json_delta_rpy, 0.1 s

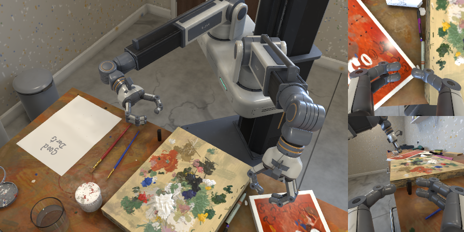R 486 331 70, -45 88 -15, 89 46 -1, 36, tips 0 -27 129, 12 26 131, -12 26 131. L 259 688 77, 32 27 -91, 63 -77 -1, 19, tips 0 19 129, 12 -17 130, -12 -17 130. Camera 586 1023 836, -16 -65 -74, -97 25 -1

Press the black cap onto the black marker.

{"right": {"position": {"x": -1.2, "y": 3.8, "z": -0.8}, "rotation": {"roll": 0.6, "pitch": 0.1, "yaw": 0.5}, "grip": 0.28}}
